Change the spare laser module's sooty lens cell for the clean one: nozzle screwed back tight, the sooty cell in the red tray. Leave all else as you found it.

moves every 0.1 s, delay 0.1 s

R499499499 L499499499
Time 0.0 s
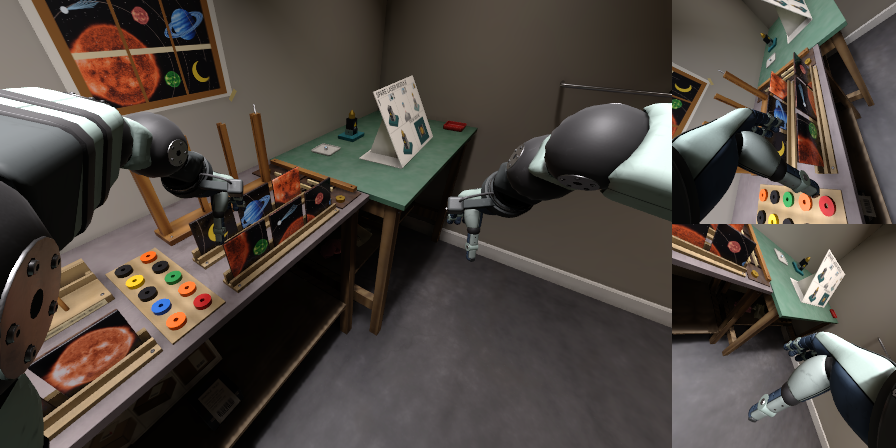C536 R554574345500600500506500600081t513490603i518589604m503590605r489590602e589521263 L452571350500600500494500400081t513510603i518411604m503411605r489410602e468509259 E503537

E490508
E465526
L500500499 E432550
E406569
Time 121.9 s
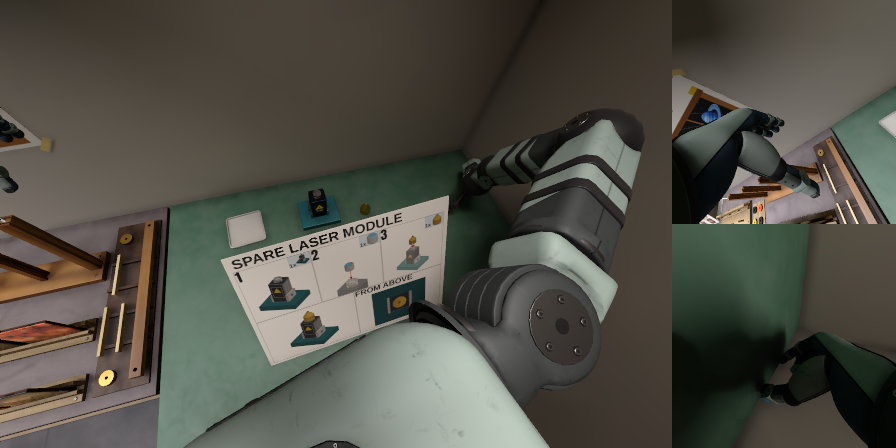C560 R609666388568572514479501598023t513514605i512564605m506537562r492534555e588567323 L396563313500600500548499412081t513510603i518411604m503411605r489410602e453500239 E471560

Rt500501500
hold
R498499498
R496498497
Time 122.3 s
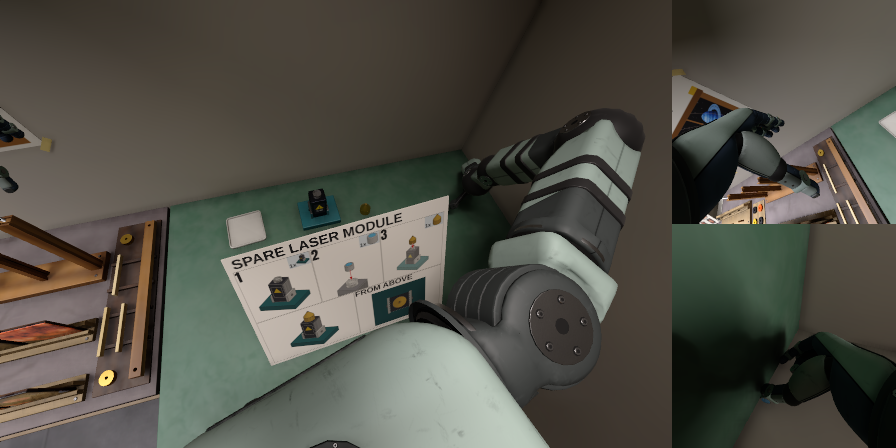C560 R608666388568572514479501598023t513515605i512564605m506537562r492534555e588567323 L396563313500600500548499412081t513510603i518411604m503411605r489410602e453500239 E471560

R494497495
R493497491500499500500
R495496486500498500500
R499495482500497499500e512496490
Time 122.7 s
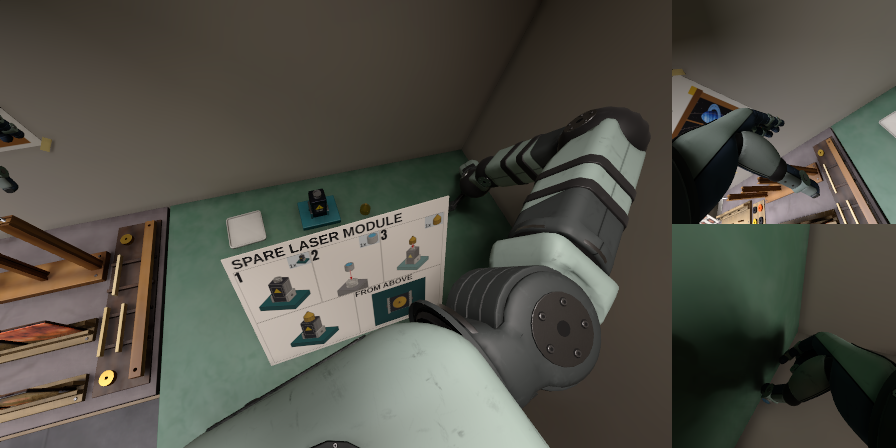C560 R606665385568572515478501598022t513515605i512564605m506537562r492534555e590565321 L396563313500600499548499412081t513510603i518411604m503411605r489410602e453500239 E471560

R500495484
R500497491501499500500
hold
hold
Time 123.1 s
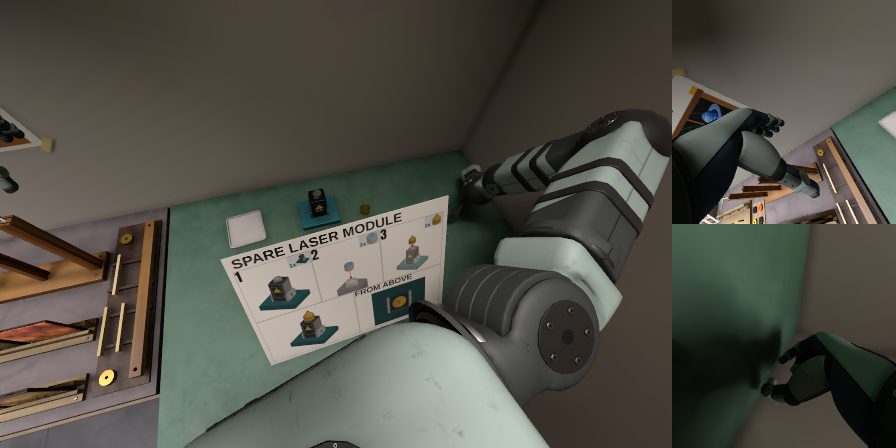C560 R606664381568572517476501597022t513515605i512564605m506537562r492534555e593564319 L396563313500600500548500412081t513510603i518411604m503411605r489410602e453500240 E471560

hold
hold
hold
Rt500497501i500504501
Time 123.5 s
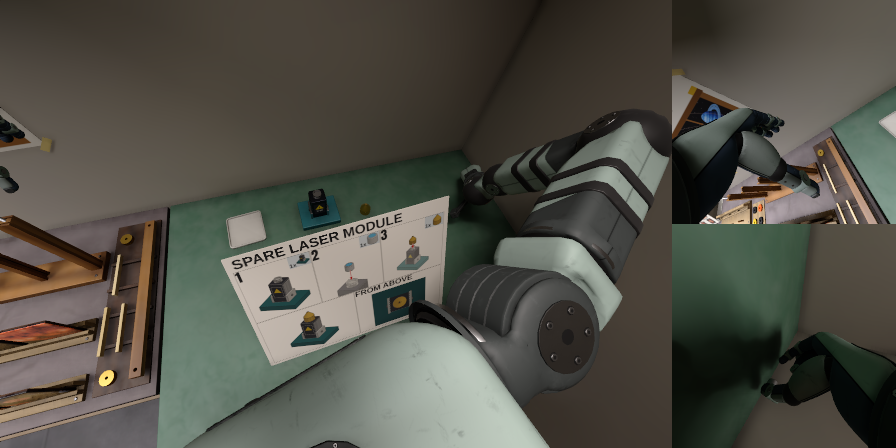C560 R606664381568571517476501597022t513515605i512564605m506537562r492534555e593564319 L396564313500600500548499412081t513510603i518411604m503411605r489410602e453500240 E471560

Rt500489501i500512501
R500499499t500481500i500520499
Rt500479498i500520497
Rt500484498
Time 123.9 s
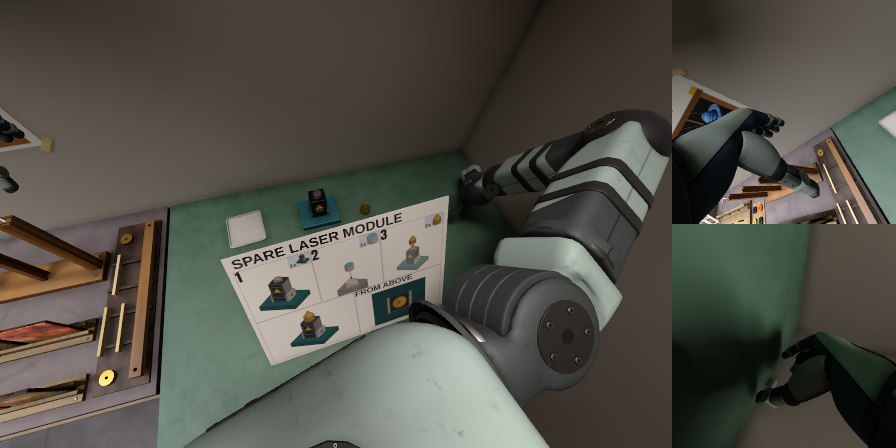C560 R606665381568572516476501597049t513498605i512582605m506537562r492534555e593564319 L396564313500600500548499412081t513510603i518411604m503411605r489410602e453500240 E471560

hold
hold
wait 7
Rt500506501i500495501
Rt500508500i500489497
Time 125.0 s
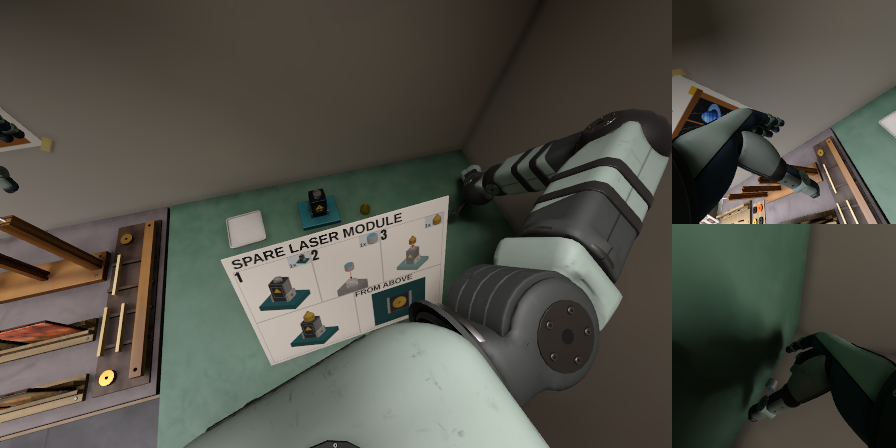C560 R606665381568572517476501597060t513490603i512588603m506537562r492534555e593564319 L396564313500600500548499412081t513510603i518411604m503411605r489410602e453500240 E471560

Rt500511496i500486492
Rt500511490i501488488
Rt500511488i501490491
Rt500510490i501491495
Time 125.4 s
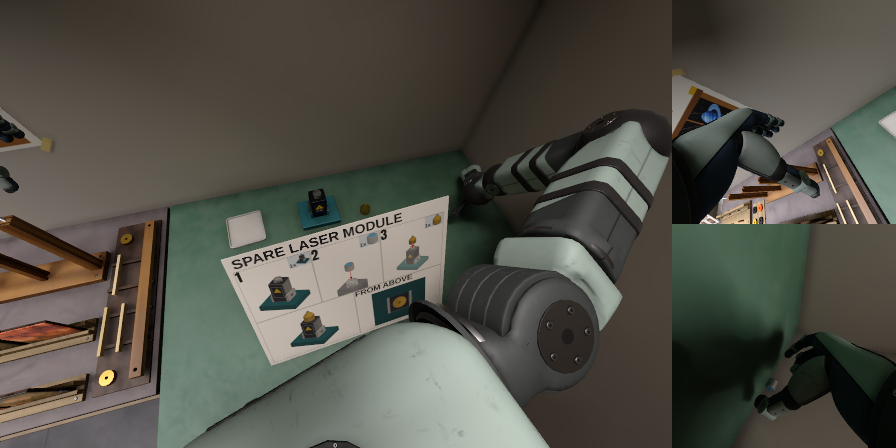C560 R606665381568572517476501597037t513504598i513571594m506537562r492534555e593564319 L396564313500600500548499412081t513510603i518411604m503411605r489410602e453500240 E471560

Rt501510495i501490499
Rt501510498i500495500
Rt500505499i500495499
Ri500495500
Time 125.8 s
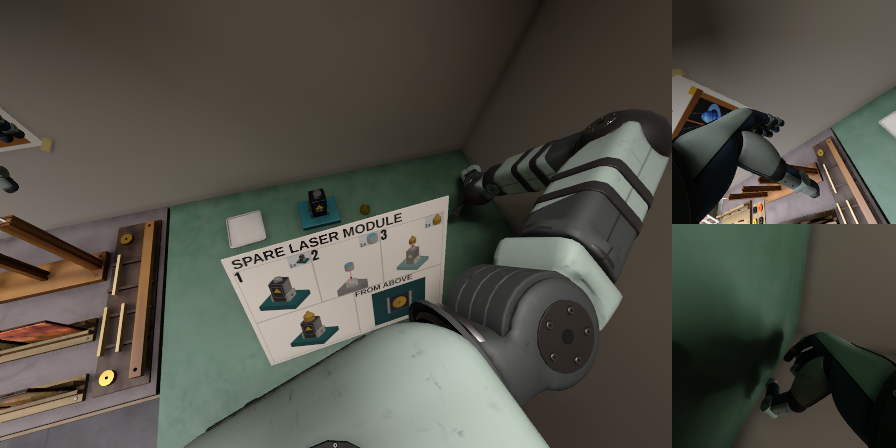C560 R606665381568572517476501597021t514516591i514562592m506537562r492534555e593564319 L396564313500600500548499412081t513510603i518411604m503411605r489410602e453500240 E471560

Rt500501500
hold
Rt501503500
Rt500503500
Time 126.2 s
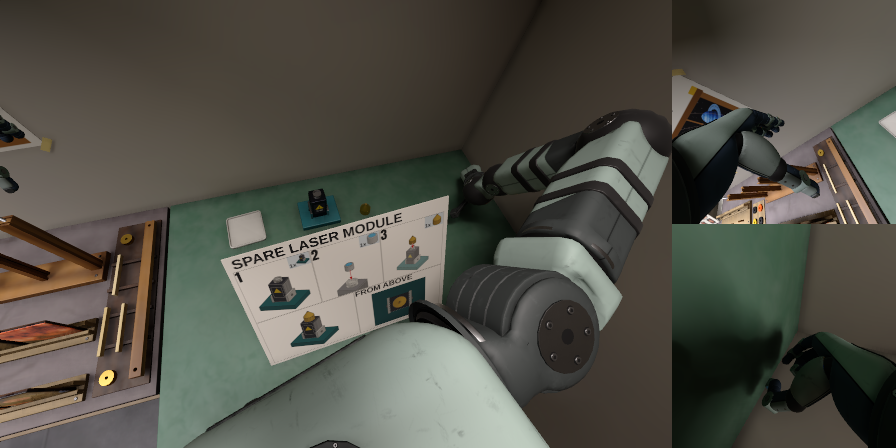C560 R606665381568572517476501597016t514518591i514557592m506537562r492534555e593564319 L396564313500600500548499412081t513510603i518411604m503411605r489410602e453500240 E471560

Rt500502499i501497498
Rt500501500i500500499
Rt500502500i500501500
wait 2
R505501500500500499500
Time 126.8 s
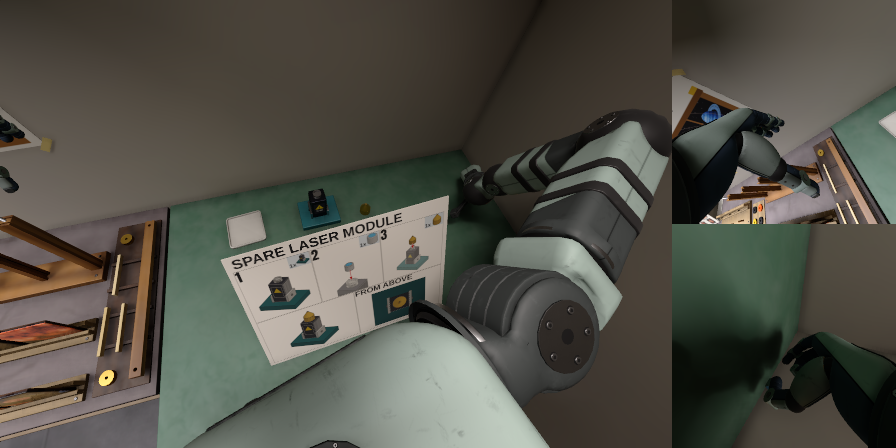C560 R606665381568572517476501597013t514522590i514557592m506537562r492534555e593564319 L396564313500600500548499412081t513510603i518411604m503411605r489410602e453500240 E471560

R510504501500501498500
R513506502501501498500
R514506502501501498500
R512504502
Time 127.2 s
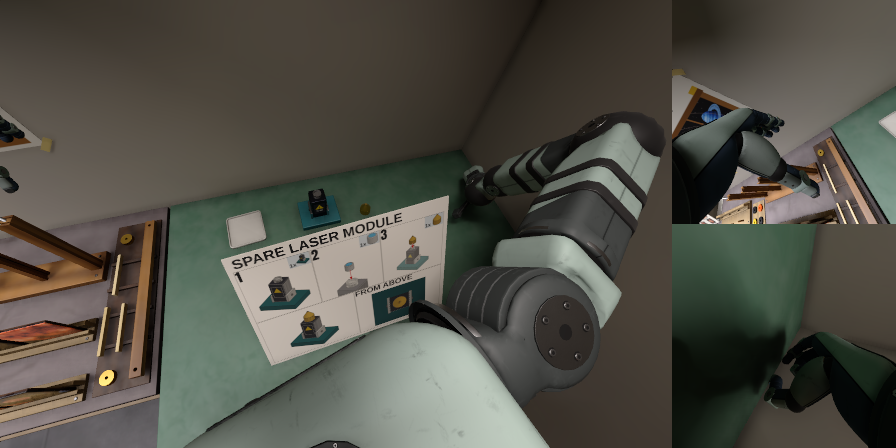C560 R611667382570570516477501597012t514522590i514557592m506537562r492534555e591567320 L396564313500600500548499412081t513510603i518411604m503411605r489410602e453500240 E471560

R510502501
R507500500
R508499500
hold
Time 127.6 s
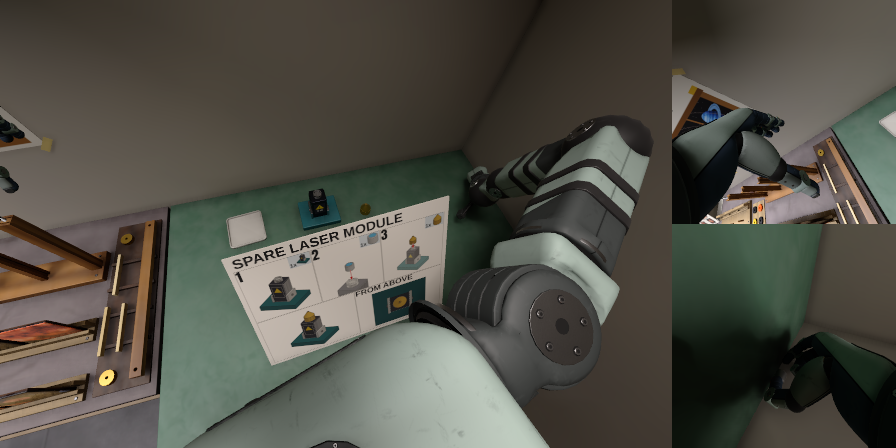C560 R614668383570569517477501597012t514522590i514557592m506537562r491534555e591568321 L396564313500600500548499412081t513510603i518411604m503411605r489410602e453500240 E471560

hold
hold
Rr501501502
hold
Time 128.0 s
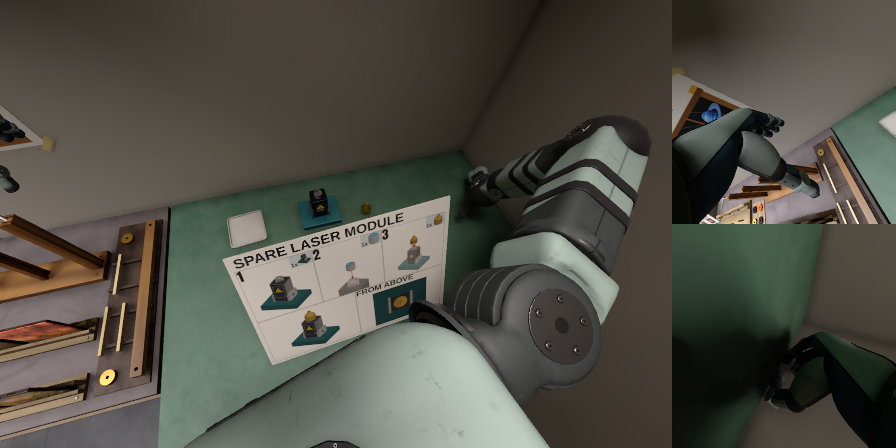C560 R614668383571569517476501597012t514522590i514557592m506537562r492533555e591568321 L396564313500600500548499412081t513510603i518411604m503411605r489410602e454500240 E471560

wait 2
R502497498
R496495496r500501502
R490489495499502503500e509492491
R485483494499501504500
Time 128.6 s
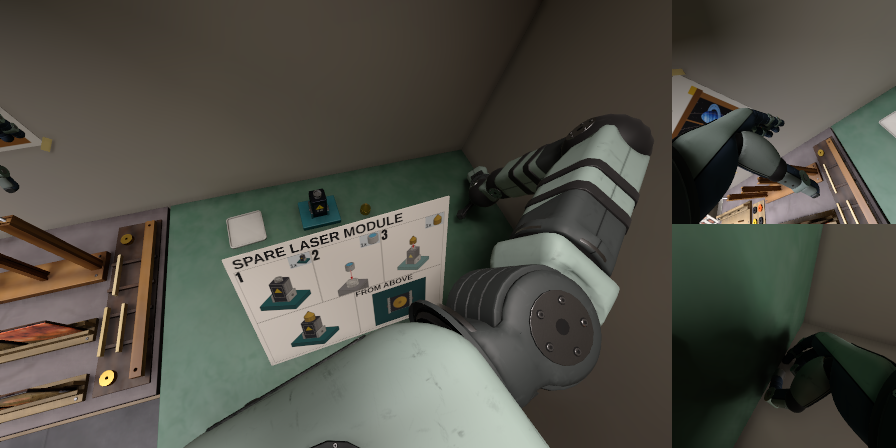C560 R613667383571569517477501597012t514522590i514557592m506537562r492534556e591567321 L396564313500600499548499412081t513510603i518411604m503411605r489410602e453500239 E471560

R487487495r500500499
R494494497500500501500
hold
hold
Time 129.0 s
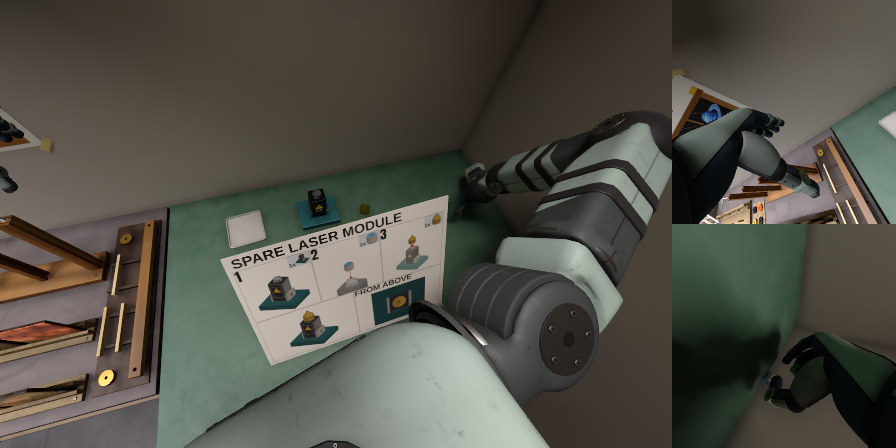C560 R608663382568571515477501597012t514522590i514557592m506537562r492534556e594564318 L396563313500600500548500412081t513510603i518411604m503411605r489410602e453500240 E471560

hold
hold
Rt500499501i499501502
Rt501494507i499507508
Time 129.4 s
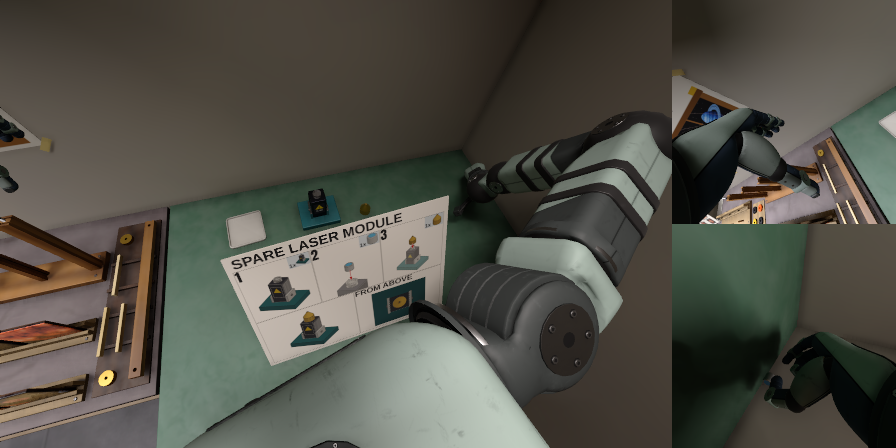C560 R608663381568572515477501597012t514522590i514557592m506537562r492534556e594564318 L396563313500600499548499412081t513510603i518411604m503411605r489410602e453500239 E471560

Rt500484513i498519513
Rt500475512i499525510
Rt500477507i500521504
Rt500483501
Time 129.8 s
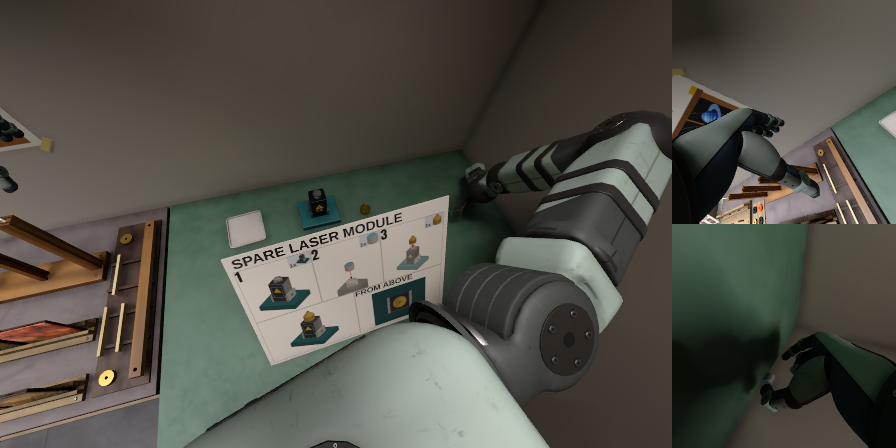C560 R608663381568572515477501597043t514503604i512580605m506537562r492534556e594564318 L396563313500600500548499412081t513510603i518411604m503411605r489410602e453500239 E471560

Rt499492499i501506499
Rt498496498
Rt499498499
Rt499504501i500497501
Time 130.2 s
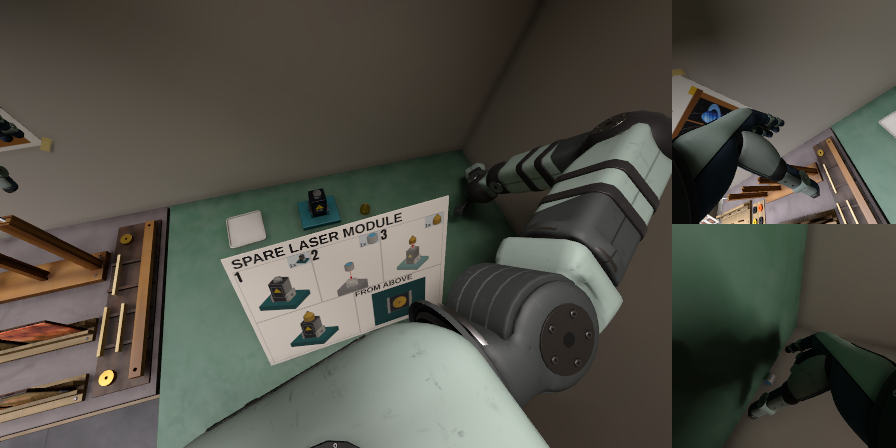C560 R608663381568571515477501597059t513491604i513589604m506537562r492534556e594564318 L396563313500600500548499412081t513510603i518411604m503411605r489410602e453500240 E471560

Rt500508501i500493501
Rt500512501i500490501
Rt500512500i500490500
Rt500511500i500490500
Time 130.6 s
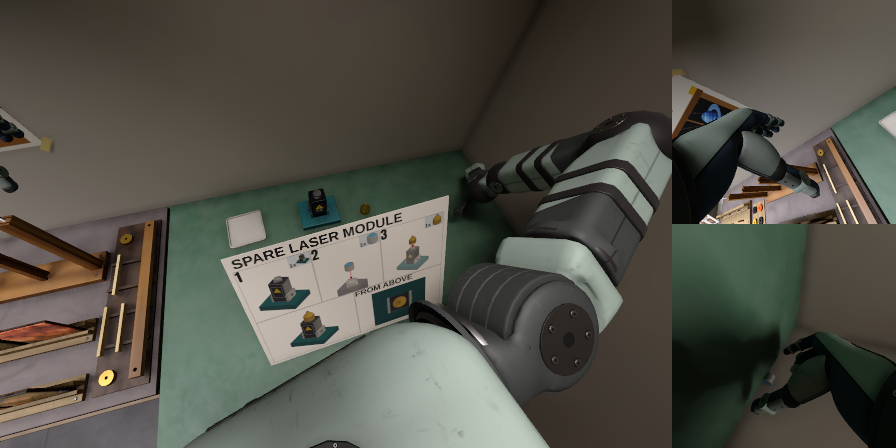C560 R608663381568572515477501597046t513500605i513580605m506537562r492534556e594564318 L396563313500600500548499412081t513510603i518411604m503411605r489410602e453500240 E471560

Rt500511500i500490500
Rt500511500i500489500
Rt500511500i500489500
Rt500509500i500489500
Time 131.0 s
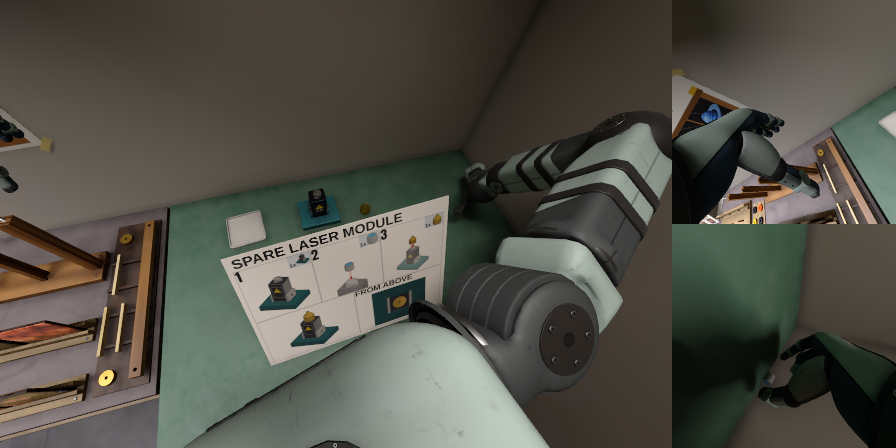C560 R608663381568572515477501597026t513513605i513567605m506537562r492534556e594564318 L396563313500600500548499412081t513510603i518411604m503411605r489410602e453500240 E471560

Rt500498500i500499500
Rt500503499i500494499m500500499r500500499
Rt500500499i500499500m499500500r500499500
Rt500504500i500496500
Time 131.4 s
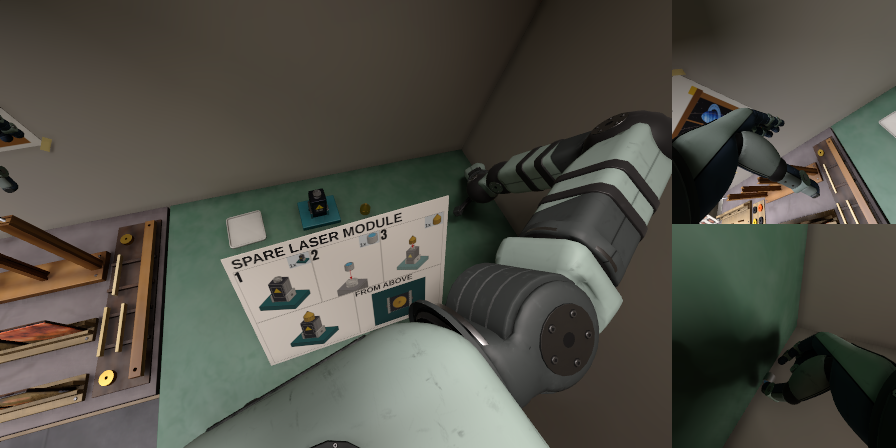C560 R608663381568572515477501597018t513518604i513559605m506537562r492534555e594564318 L396563313500600500548499412081t513510603i518411604m503411605r489410602e453500240 E471560

Rt500501500i499500500m500500501
Rt500507499i500493499m500500499r500500499
Rt499500500i499500500m501500500r500501500
Rt500501500i500499500
Rt501506499i501495499m500500499r500500499
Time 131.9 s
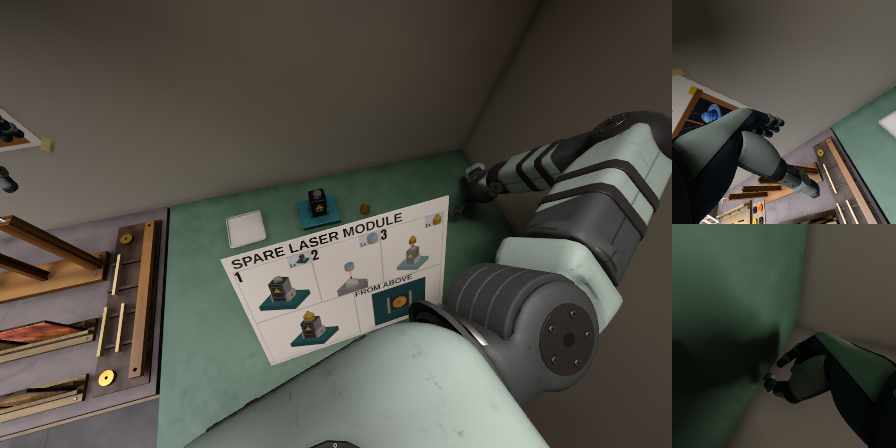C560 R608663381568572515477501597012t513522604i513556605m505536562r492534555e594564318 L396563313500600500548499412081t513510603i518411604m503411605r489410602e453500240 E471560

Rt500499500i500500501m500500501r500499500
Rt500501500i500498500
Rt499497501i499503501r500500501
Rt500499501
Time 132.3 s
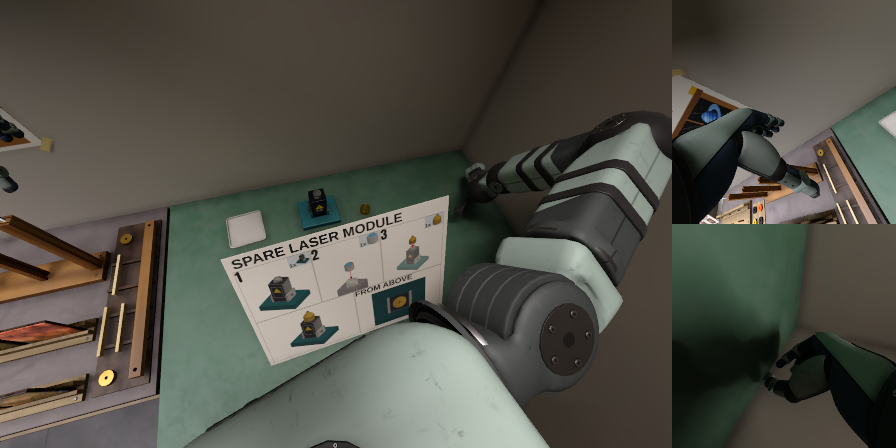C560 R608663381568572515477501597012t513522604i513556606m506536563r492534556e594564318 L396563313500600500548499412081t513510603i518411604m503411605r489410602e453500240 E471560

hold
R502500499500499500500
R506504500500498500500
R508506500500498500500
R507504500500498500500
R505501500
